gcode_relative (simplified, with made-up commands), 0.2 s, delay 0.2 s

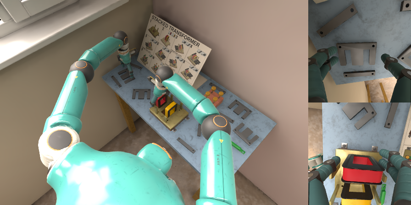R 486 174 79, 9 20 -98, 99 -14 6, 80, tips 0 -49 145, 12 48 146, -12 48 147. L 588 445 51, 0 1 -100, -53 -85 0, 90, tips 0 54 145, 12 -53 147, -12 -53 147. Base. Camera 11 -130 916, 44 31 -84, 51 -86 -6

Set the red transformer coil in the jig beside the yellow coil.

T1 G91 G1 X0.5 Y-4.5 Z23.1 A-4.6 B2.1 C-0.1 S80.2
T2 G91 G1 X0.0 Y0.0 Z0.0 A0.0 B0.0 C0.0 S90.7
